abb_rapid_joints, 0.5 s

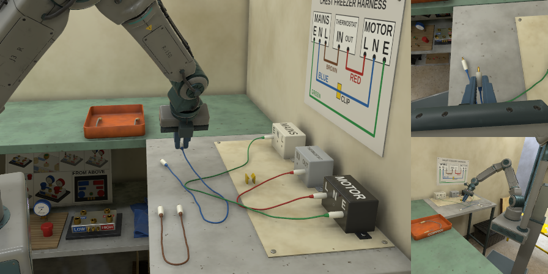R joints 39 40 55 114 0 29 -73, 540 143 81, 11 54 -84, 98 -21 0, 10. Torso joints 498. Camera 206 -810 444, 36 87 -33, 92 -39 0
MoveAbsJ [38.9,39.9,54.6,114.4,0.3,28.8,-73.2], vmax, fine, tool0;
g_MoveTo 10.2;
Set_torso [498.2];

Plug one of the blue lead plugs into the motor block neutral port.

MoveAbsJ [45.4,35.6,50.7,116.5,5.4,21.7,-65.8], vmax, fine, tool0;
g_MoveTo 0.0;
